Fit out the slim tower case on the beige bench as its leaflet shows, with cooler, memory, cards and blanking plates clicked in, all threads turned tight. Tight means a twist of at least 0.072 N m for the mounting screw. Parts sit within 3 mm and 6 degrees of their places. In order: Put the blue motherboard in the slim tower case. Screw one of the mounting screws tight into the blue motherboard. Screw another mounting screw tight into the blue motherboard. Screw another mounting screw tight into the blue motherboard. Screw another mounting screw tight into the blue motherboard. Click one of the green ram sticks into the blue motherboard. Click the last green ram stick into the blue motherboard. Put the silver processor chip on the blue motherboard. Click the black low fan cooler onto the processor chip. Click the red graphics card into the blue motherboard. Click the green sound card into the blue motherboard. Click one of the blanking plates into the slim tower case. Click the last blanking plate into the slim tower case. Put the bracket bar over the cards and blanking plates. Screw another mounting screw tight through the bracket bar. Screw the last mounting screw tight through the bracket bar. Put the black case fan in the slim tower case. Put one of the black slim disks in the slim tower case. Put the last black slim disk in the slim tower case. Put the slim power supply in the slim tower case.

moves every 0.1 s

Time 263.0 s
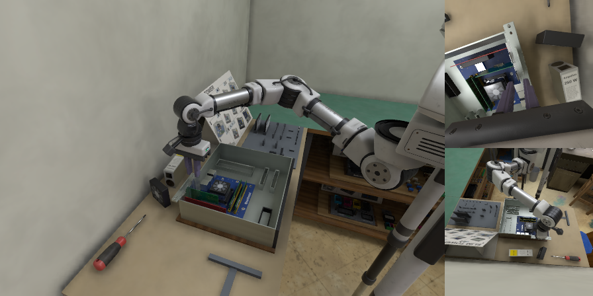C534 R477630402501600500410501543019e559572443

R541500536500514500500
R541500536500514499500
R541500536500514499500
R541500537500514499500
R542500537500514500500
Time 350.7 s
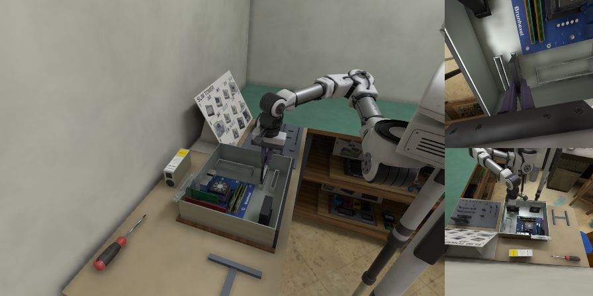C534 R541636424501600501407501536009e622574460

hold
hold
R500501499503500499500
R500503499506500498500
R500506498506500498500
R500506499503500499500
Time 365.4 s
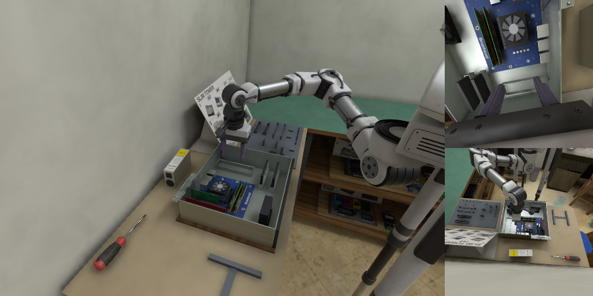C534 R508630426501600499406501533058e594572459

R448501509501498500500
R448501510
R448501510500499501500
R448501509
R448501509500499501500
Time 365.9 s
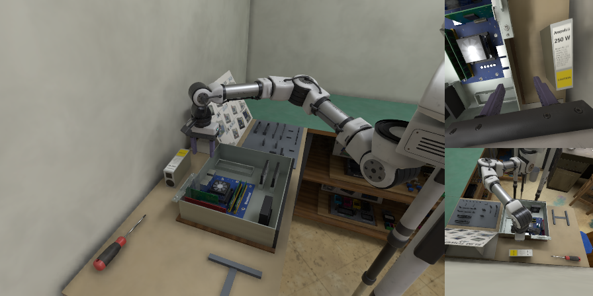C534 R480630430501600499405501531058e570575451

R448501510
R449501510501499501500
R452503509
R465510506501499501500
R481516504
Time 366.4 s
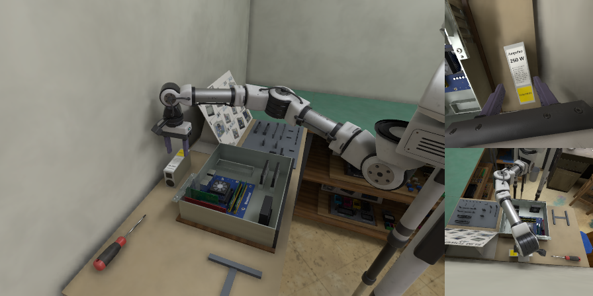C534 R458632433500600500404501529058e548580436

R493513503
hold
hold
hold
R501508500500500499500
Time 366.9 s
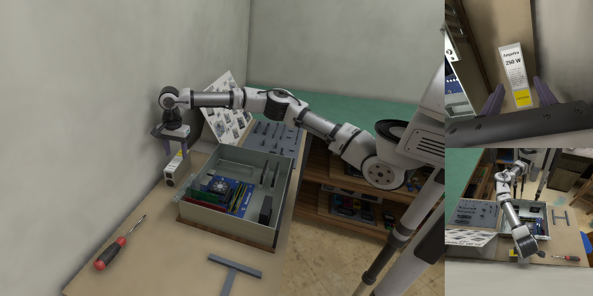C534 R457635434500600500404500529058e547582436

R501516500
R501521500
R501521500
R500520500501500500500
R500519500
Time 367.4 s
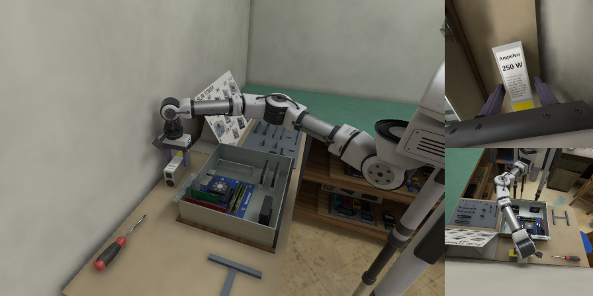C534 R457645434501600501404501529058e547586437

R500512500
R500504500
hold
R500500500500500500460
R500500500500500500460
R500500500500500500460
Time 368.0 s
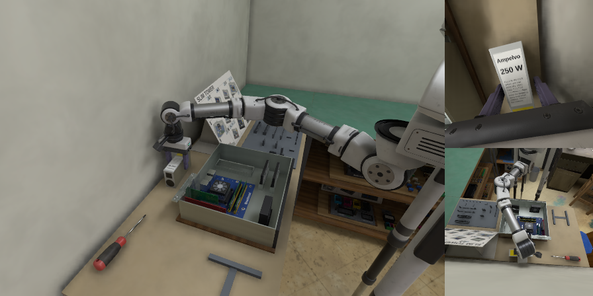C534 R457647434501600501404501529057e547588437

hold
R500500500500500500460
R500500500500500500490
R500500500500500500490
R500500500500500500490
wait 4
R500489500
R500477500
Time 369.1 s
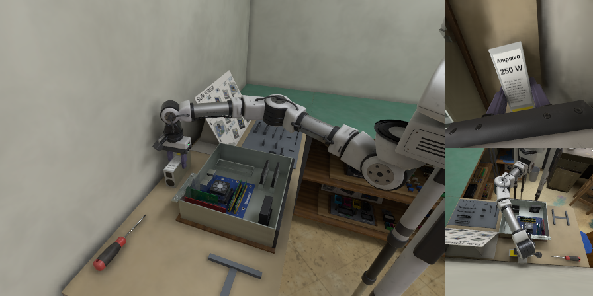C534 R457646434501600501404501529041e547587437

R500458500
R502445500
R508443500500502500500
R516451501500507500500
R524466503500518500500
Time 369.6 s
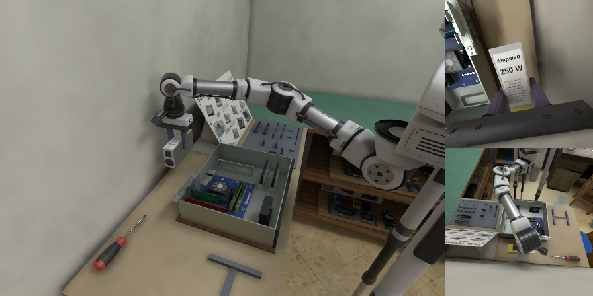C534 R461622434501600501407501536041e549576436

R529480504500528500500
R534491504500532500500
R537495504500533500500
R540497504499534500500
R541497504499534500500
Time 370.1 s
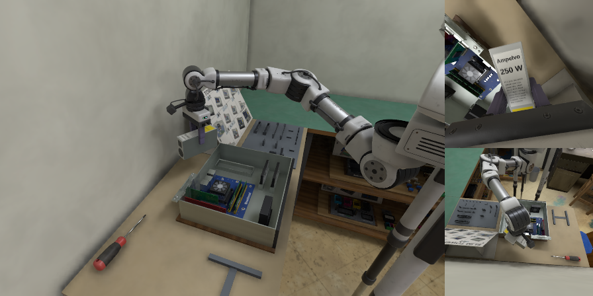C534 R480619437501600500443501582041e567569447

R541497504500534499500
R540497504500534499500
R540498504500534500500e538499514
R540498504500534500500e539503514
R539500504499533500500e537500510
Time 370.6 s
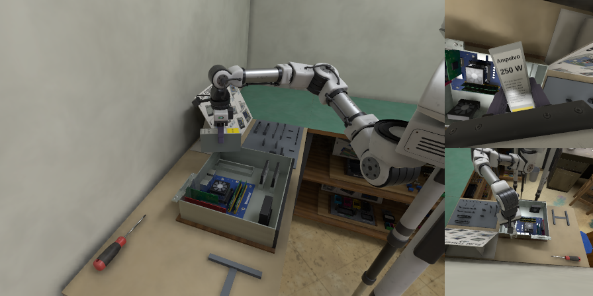C534 R501619440501600500502500600041e587566455

R536502504499532500500e534505509
R530510503500526500500e528511509
R523520503500519499500e521511507
R513529502500510499500e512512506
R506533500e505514505
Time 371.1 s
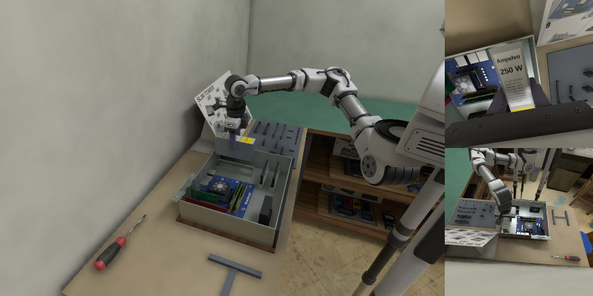C534 R513630441502600499536500593041e600571460

R502532499e501516505
R501526500e501514504
R500514500e500507502
hold
hold
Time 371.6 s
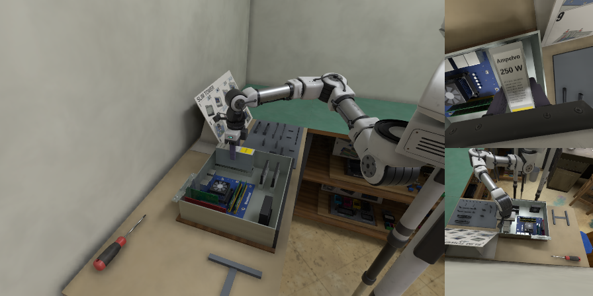C534 R513640441502600499536500593041e600577461

hold
hold
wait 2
R500499500500500503500
R500501501501500505500
R501503501501500504500
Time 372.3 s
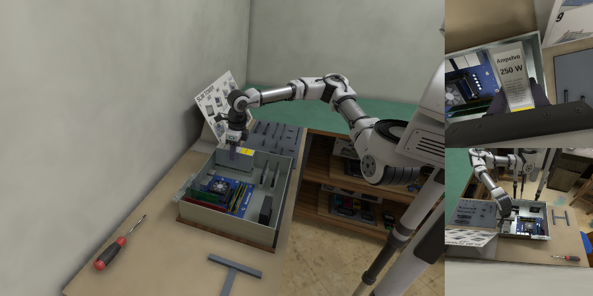C534 R513641442497600500536501593041e602577462

R501503500501500502500
R502502499
R503500499
R502500500499500498500
R499501500498500496500
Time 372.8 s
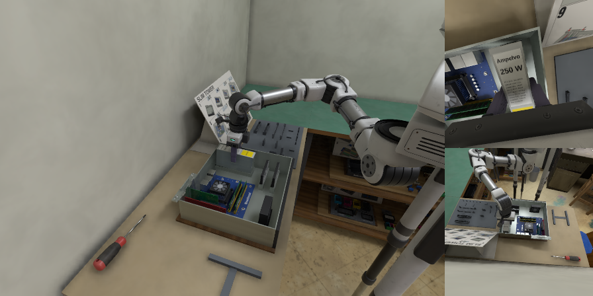C534 R514643442498600500536501593041e603578462

R498503500498500496500
R499504500
R500504500
R500503500
R500502500
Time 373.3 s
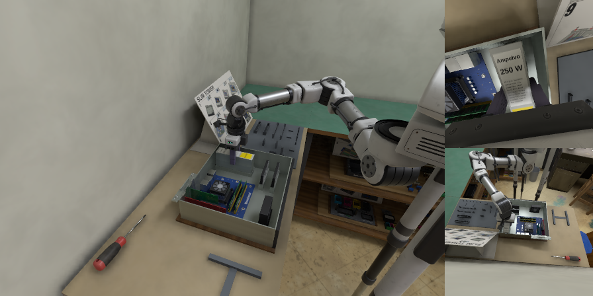C534 R513646442501600498536501593041e601580462

R500501500
hold
hold
R501499500500500500500
R501500500500500500510
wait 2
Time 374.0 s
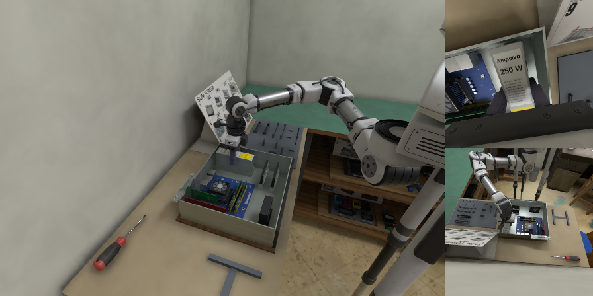C534 R514646442501600499536501593041e601580462

hold
hold
hold
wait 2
R500487500
R500472500
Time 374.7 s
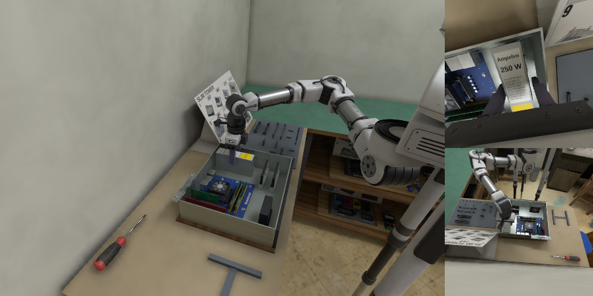C534 R514643442501600499536501593051e601579462

R501458499
R505451496500500500540
R516454488500500500540
R529462479500500500540
R538472473500500499540
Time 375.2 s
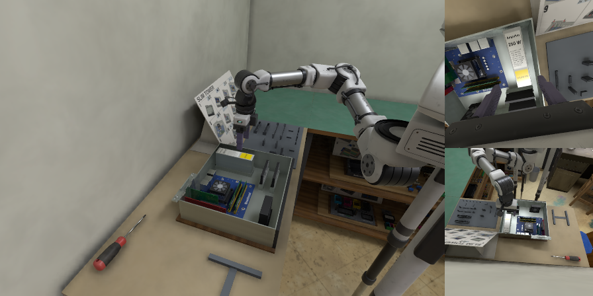C534 R522621436500600499536501593081e607568459

R540480471500500499536
R536487474e528496497
R528491480e518511503
R515495489e509514505
hold
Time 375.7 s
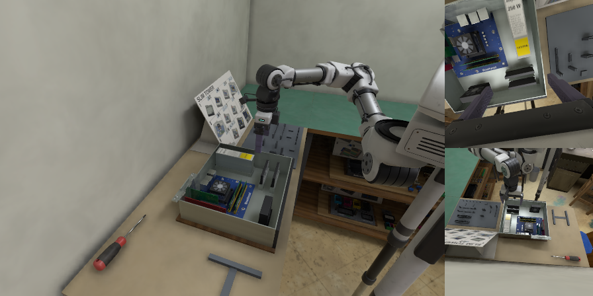C534 R536615426501600499536501593110e619567459

hold
hold
hold
hold
hold
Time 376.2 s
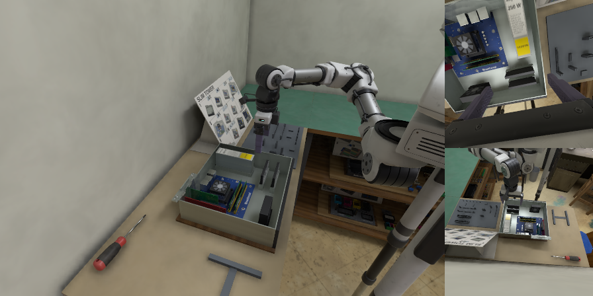C534 R536615426501600499536501593110e619568459

hold
hold
hold
hold
hold
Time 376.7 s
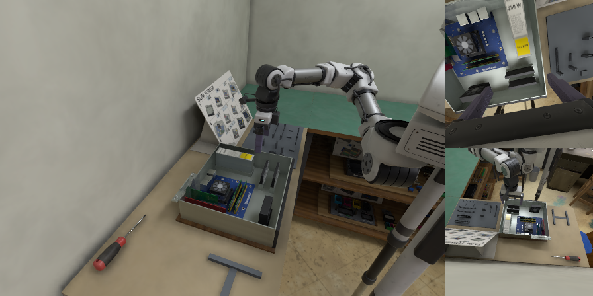C534 R536615426501600499536501593110e619568459

done
